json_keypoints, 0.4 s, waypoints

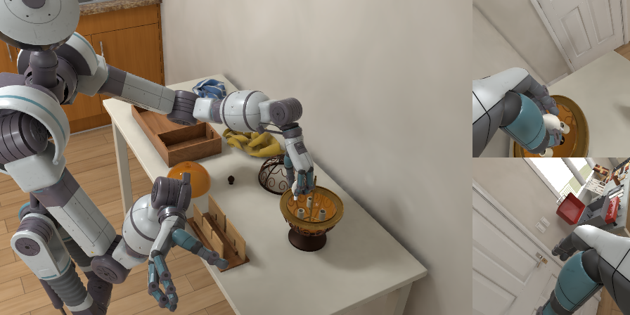R 490 -588 478, 69 -68 -25, -70 -72 0, 119, tips 21 -14 152, 30 130 154, 6 130 155. L 773 31 233, 0 -1 -100, -53 85 -1, 23, tips 21 -35 153, 33 -78 155, 9 -80 154. Base. Camera 558 -1369 1379, 1 80 -59, 100 1 2
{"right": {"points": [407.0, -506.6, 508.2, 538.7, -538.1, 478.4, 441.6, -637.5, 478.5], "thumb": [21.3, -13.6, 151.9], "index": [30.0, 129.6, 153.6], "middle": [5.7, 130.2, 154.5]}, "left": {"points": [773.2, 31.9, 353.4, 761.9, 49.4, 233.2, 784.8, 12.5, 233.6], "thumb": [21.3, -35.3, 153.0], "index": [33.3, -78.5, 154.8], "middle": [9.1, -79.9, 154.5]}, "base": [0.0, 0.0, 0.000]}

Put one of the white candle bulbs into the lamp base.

{"right": {"points": [406.6, -506.5, 508.4, 538.3, -537.9, 478.7, 441.3, -637.4, 478.7]}, "left": {"points": [792.9, 10.3, 342.5, 787.6, 21.6, 222.3, 801.6, -2.7, 222.7], "thumb": [22.1, -46.1, 150.5], "index": [32.5, -73.7, 153.4], "middle": [8.5, -73.7, 152.0]}, "base": [-0.1, 0.1, 0.000]}
